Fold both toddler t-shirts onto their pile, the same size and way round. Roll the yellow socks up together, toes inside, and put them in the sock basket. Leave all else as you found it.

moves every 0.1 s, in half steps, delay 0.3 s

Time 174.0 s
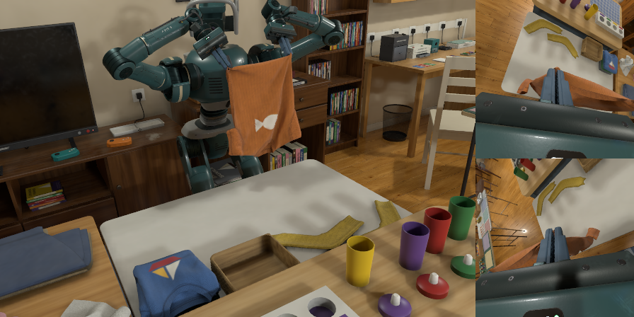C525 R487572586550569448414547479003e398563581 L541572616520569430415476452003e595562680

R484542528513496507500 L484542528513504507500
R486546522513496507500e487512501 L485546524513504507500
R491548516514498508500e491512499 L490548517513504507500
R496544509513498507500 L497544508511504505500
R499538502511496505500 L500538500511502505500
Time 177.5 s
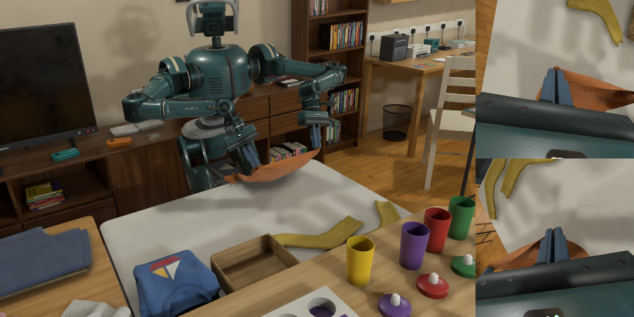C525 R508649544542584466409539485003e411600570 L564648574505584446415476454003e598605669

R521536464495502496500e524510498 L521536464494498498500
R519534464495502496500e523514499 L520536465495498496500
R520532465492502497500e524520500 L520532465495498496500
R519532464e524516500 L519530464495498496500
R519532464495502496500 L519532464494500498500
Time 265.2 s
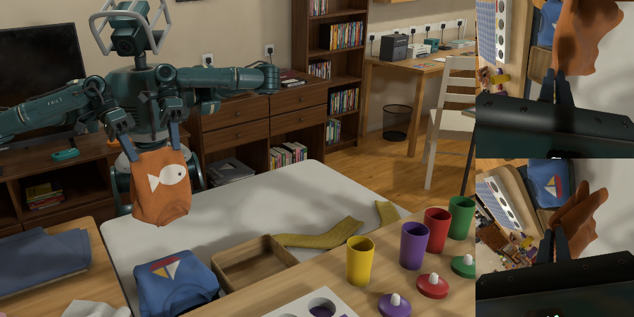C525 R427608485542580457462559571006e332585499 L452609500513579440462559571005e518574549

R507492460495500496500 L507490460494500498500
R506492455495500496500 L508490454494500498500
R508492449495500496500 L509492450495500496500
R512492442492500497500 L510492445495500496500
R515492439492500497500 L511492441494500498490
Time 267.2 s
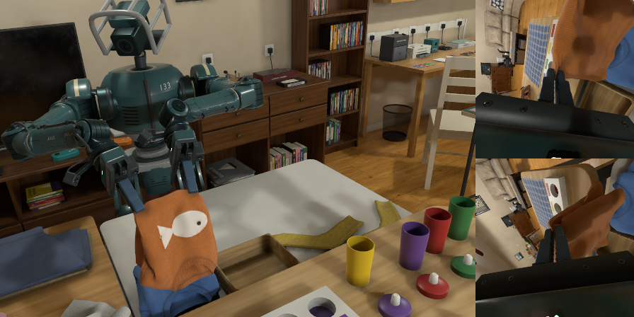C525 R446608418554555437473583549006e355594493 L471607433524555420474583549005e503583538

R517518466492502494500 L517518466491500496500
R514516471494502495500 L514516471494502495500
R513516475494500495500 L512516477494500495500
R511514481494500495500 L510516480494500498500
R508514486 L507512483494500498500
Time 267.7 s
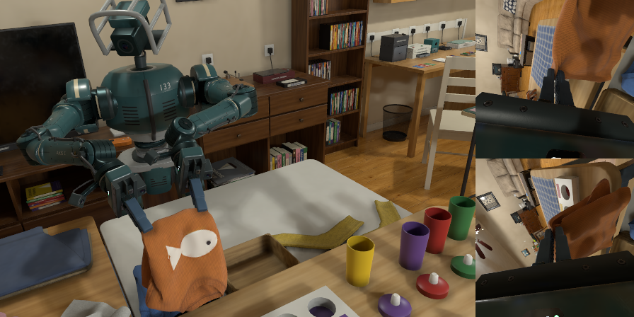C525 R451613407556548432477588543006e364598493 L476613423526548416478588543005e499587535

R504506491497500500500
R502502497 L503502500
hold
L500500500
hold
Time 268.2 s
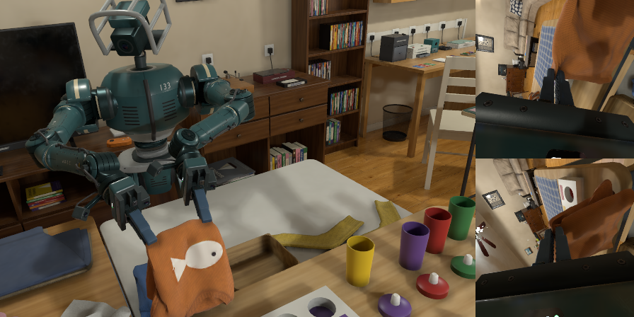C525 R452615404557545431478589540006e367599494 L478615420526545414478589540005e497590534

hold
hold
hold
hold
hold
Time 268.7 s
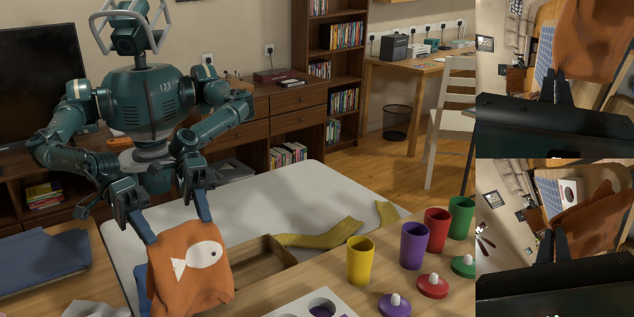C525 R453615405557545431478589540006e367599494 L478615420526545415478589540005e497590534

hold
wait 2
R498502503 L498502503
R497504508498500499500 L497506508
R496508509 L496508509498500499500
R495510511 L496510509
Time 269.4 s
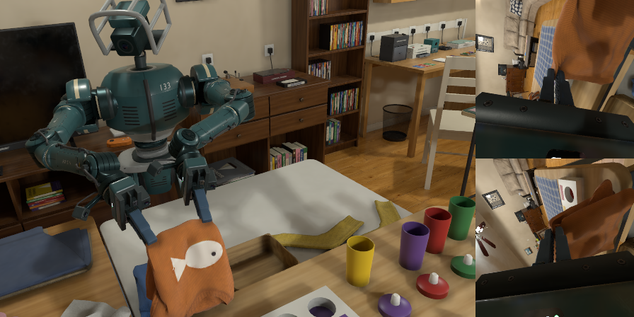C525 R452615405557545431478589540006e367600494 L477615420526545414478589540005e497590534

R493512513500500497500 L493512510
R493514513 L492514511498500499500
R493516513498498499500e481506499 L493514513
R493518513 L495518514
R492522514 L492522514
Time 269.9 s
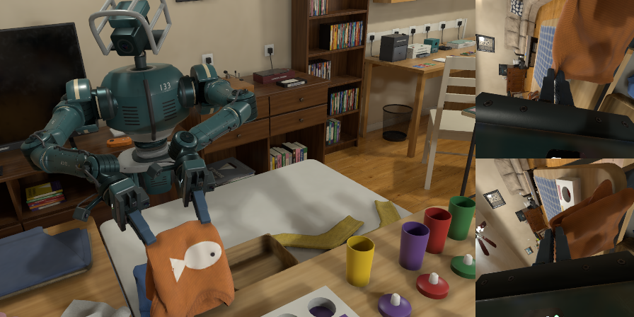C525 R451618407557544430479590539006e362602494 L476618423527544414479589539005e499591535

R492528514 L491526513
R492530511 L493532513
R493532513 L493534513
R494532515 L492532514
R492532514 L492532514
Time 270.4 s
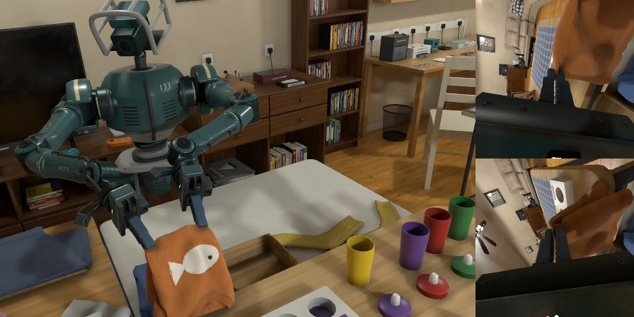C525 R449624411558543431479590539006e357606494 L474624426527543414479590539005e502594536

R492530514503500500500 L492530514
R492532514 L492532514502500501500
R490530517503500502500 L490530517504500501500
R488528523505500504500 L489528522506500502500
R486526529506500505500 L484526528506500505500
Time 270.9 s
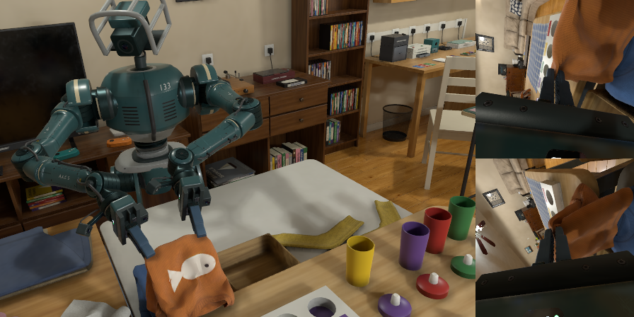C525 R447633415558544431479589540006e353611495 L472633430527544414479589539005e503598537

R481526533506500505500 L483526534506500505500
R481528536509500504500 L481526536509500504500
R479528536509500504500 L479528536509500504500
R481528536509500504500 L480528535508500503500
R480530535508500503500 L481528536508500503500e506504505
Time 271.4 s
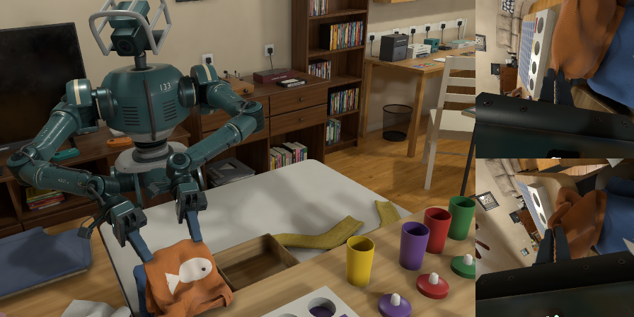C525 R443640422556549433476587544006e347614497 L468640438525549417476587544005e505601538

R481530536506500505500 L483530534508500506500e506506505
R481530536506500505500 L481532533508500506500e503508502
R483532534509500504500 L481532533508500503500
R482530531509500504500 L482528531508500503500
R483528530506500505500 L483528530506500505500
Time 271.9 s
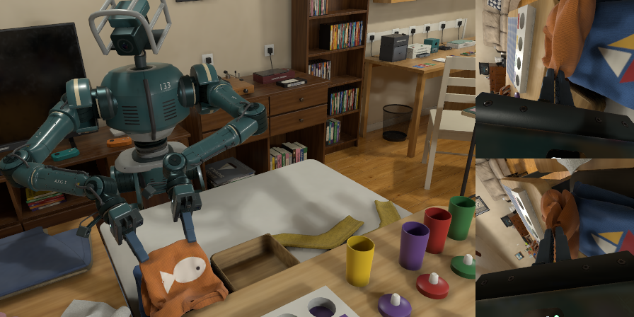C525 R437648433553557437473582551006e340616499 L463649448523557421472581551005e507603539

R484528528506500505500e484500505 L484528528506500505500
R487526525508498503500 L486526527508500503500
R487524525508498503500 L487524525508500503500
R488524523506500505500 L486524522508500503500
R488522521505500504500 L488524521506500505500
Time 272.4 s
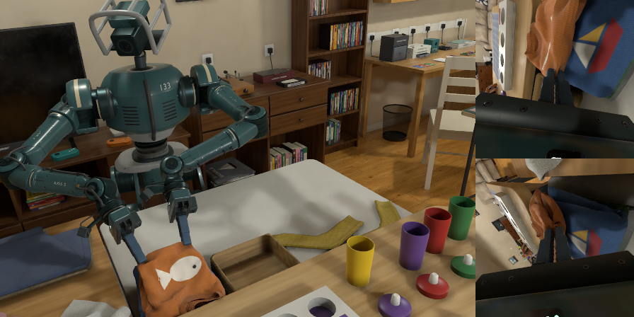C525 R433656441552563442470577556006e335617501 L458656456521563425470577556005e507606540

R489520519505500504500 L489520519505500504500
R489520519506500502500 L491518519506500502500
R493516517506500502500 L491516516
R492516514 L491516516503500502500
R493514513503500502500 L492514514503500502500
